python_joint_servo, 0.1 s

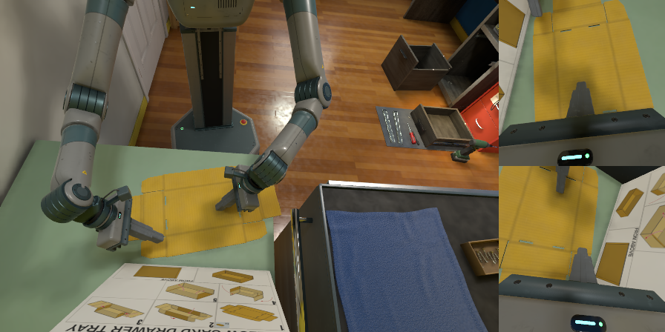R joints 45 25 -19 67 -120 90 -82, 753 -255 840, 18 50 -85, 98 -1 21, 0. L joints 51 9 -53 70 -115 78 -48, 676 -66 801, -1 -50 -87, -100 1 0, 0. Torso joints 739. Base. Camera 963 -103 1583, -47 18 -87, 20 97 9
right.servo_j([0.783, 0.429, -0.339, 1.177, -2.086, 1.566, -1.424])
right.gripper.move(0.000)
left.servo_j([0.893, 0.158, -0.925, 1.215, -2.001, 1.358, -0.830])
left.gripper.move(0.000)
torso.move(0.739)
base.move(0.000, 0.000, 0.000)

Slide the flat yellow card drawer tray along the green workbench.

right.servo_j([0.784, 0.429, -0.339, 1.175, -2.085, 1.566, -1.426])
left.servo_j([0.886, 0.146, -0.935, 1.217, -2.015, 1.348, -0.816])
